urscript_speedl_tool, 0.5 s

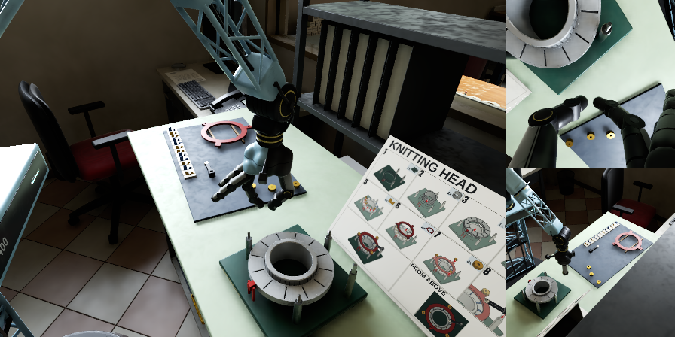R 34 529 615, -2 100 -1, -97 -1 22, 8, tips 0 -17 176, 30 125 157, 0 14 178, -30 125 157. Base. Camera 632, 0 57 82, 100 0 0

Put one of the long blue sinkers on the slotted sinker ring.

speedl(in_tool([-0.140, 0.232, 0.023, -0.07, 0.03, 0.70]), a=5)
rq_move(240)
set_thumb([0.000, 0.000, 0.000])
set_index([0.000, 0.000, 0.000])
set_middle([0.000, 0.000, 0.000])
set_ring([0.000, 0.000, 0.000])
set_base([0.000, 0.000, 0.000])
